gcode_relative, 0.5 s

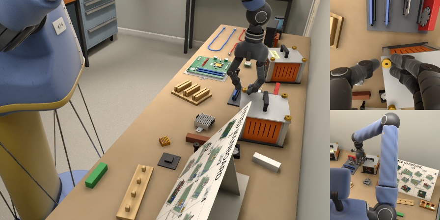R 795 -85 138, 0 0 -100, 89 -46 0, 20, tips 0 -22 177, 15 20 178, -15 21 178. Base. Camera 463 -979 662, 4 82 -57, 100 -4 1

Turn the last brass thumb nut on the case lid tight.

G91 G1 X-0.9 Y1.0 Z-1.3 A0.1 B0.1 C1.5 S9.9
M100 (thumb) 0.0 4.6 0.0
M100 (index) 0.0 -5.7 0.0
M100 (middle) 0.0 -4.7 -0.3
